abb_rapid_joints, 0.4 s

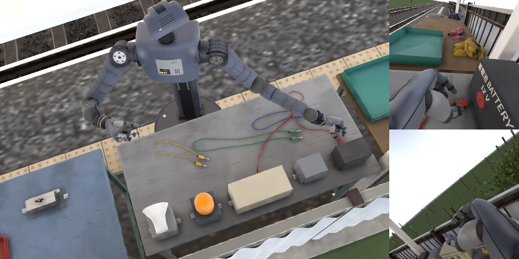R joints 36 38 -7 121 -89 53 -121, 498 -109 482, -11 99 -12, 97 13 20, 13, tips 15 27 125, 15 66 125, 6 44 74, -10 40 66, -22 39 60. L joints 4 35 49 62 -13 -45 98, 345 854 46, 58 40 -72, 56 -83 0, 13, tips 15 -27 124, 15 -67 126, 6 -44 74, -10 -40 66, -21 -39 60. Torso joints 779. Base. Camera 1136 286 1930, -40 -9 -91, -3 100 -9
T_ROB_R: MoveAbsJ [35.6,38.1,-6.6,120.6,-89.0,52.6,-120.9], vmax, fine, tool0;
T_ROB_R: g_MoveTo 12.9;
T_ROB_R: Set_thumb [14.7,27.2,124.6];
T_ROB_R: Set_index [15.3,66.2,125.3];
T_ROB_R: Set_middle [6.4,43.9,74.1];
T_ROB_R: Set_ring [-9.9,40.1,66.0];
T_ROB_R: Set_little [-21.5,38.8,59.8];
T_ROB_L: MoveAbsJ [4.0,35.0,49.4,62.4,-12.5,-44.9,97.7], vmax, fine, tool0;
T_ROB_L: g_MoveTo 13.5;
T_ROB_L: Set_thumb [14.8,-26.9,123.9];
T_ROB_L: Set_index [15.1,-66.8,125.8];
T_ROB_L: Set_middle [6.3,-43.9,74.1];
T_ROB_L: Set_ring [-9.6,-40.1,65.8];
T_ROB_L: Set_little [-21.3,-39.1,59.6];
Set_torso [778.9];
Set_base [0.0,0.0,0.0];

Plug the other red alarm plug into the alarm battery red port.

T_ROB_R: MoveAbsJ [35.6,38.0,-6.5,120.5,-88.9,52.6,-121.1], vmax, fine, tool0;
T_ROB_R: g_MoveTo 12.7;
T_ROB_R: Set_thumb [14.7,27.3,124.6];
T_ROB_R: Set_index [15.0,66.5,125.3];
T_ROB_R: Set_middle [6.3,43.9,74.0];
T_ROB_R: Set_ring [-10.0,40.3,66.8];
T_ROB_R: Set_little [-21.3,38.8,60.3];
T_ROB_L: MoveAbsJ [6.4,38.5,46.7,51.2,-7.8,-35.7,93.8], vmax, fine, tool0;
T_ROB_L: g_MoveTo 13.2;
T_ROB_L: Set_thumb [15.0,-27.0,123.9];
T_ROB_L: Set_index [14.8,-66.3,125.4];
T_ROB_L: Set_middle [6.2,-43.9,73.8];
T_ROB_L: Set_ring [-9.6,-40.2,65.5];
T_ROB_L: Set_little [-21.0,-39.2,59.3];
